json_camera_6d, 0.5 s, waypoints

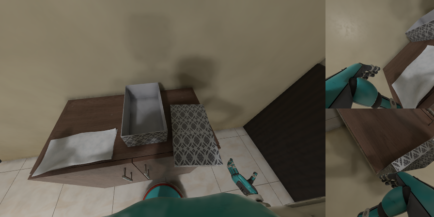R 303 227 414, 60 -53 60, -79 -25 56, 63, tips 10 -8 81, 14 70 82, 3 70 83, -9 71 80, -18 69 67. L -455 185 290, 14 19 97, 13 97 -21, 63, tips 10 7 81, 14 -69 82, 2 -70 83, -8 -70 80, -18 -68 68. Head -9 52. Camera 496, 0 -62 -78
{"right": {"position": [0.303, 0.227, 0.414], "rotation": [0.146, 0.809, 0.569, -0.789, -0.252, 0.560], "gripper": 0.063, "thumb": [0.010, -0.008, 0.081], "index": [0.014, 0.070, 0.082], "middle": [0.003, 0.070, 0.083], "ring": [-0.009, 0.071, 0.080], "little": [-0.018, 0.069, 0.067]}, "left": {"position": [-0.455, 0.185, 0.290], "rotation": [0.981, -0.157, -0.111, 0.132, 0.969, -0.209], "gripper": 0.063, "thumb": [0.010, 0.007, 0.081], "index": [0.014, -0.069, 0.082], "middle": [0.002, -0.070, 0.083], "ring": [-0.008, -0.070, 0.080], "little": [-0.018, -0.068, 0.068]}, "head": [-0.151, 0.899]}

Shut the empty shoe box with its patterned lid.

{"right": {"position": [0.298, 0.245, 0.410], "rotation": [0.683, 0.494, 0.538, -0.652, 0.078, 0.755], "gripper": 0.063, "thumb": [0.010, -0.008, 0.081], "index": [0.013, 0.069, 0.082], "middle": [0.003, 0.070, 0.083], "ring": [-0.009, 0.071, 0.080], "little": [-0.019, 0.069, 0.067]}, "left": {"position": [-0.455, 0.185, 0.291], "rotation": [0.981, -0.158, -0.111, 0.132, 0.969, -0.209], "gripper": 0.063, "thumb": [0.010, 0.008, 0.082], "index": [0.014, -0.070, 0.082], "middle": [0.002, -0.070, 0.083], "ring": [-0.008, -0.070, 0.080], "little": [-0.019, -0.069, 0.067]}, "head": [-0.149, 0.899]}
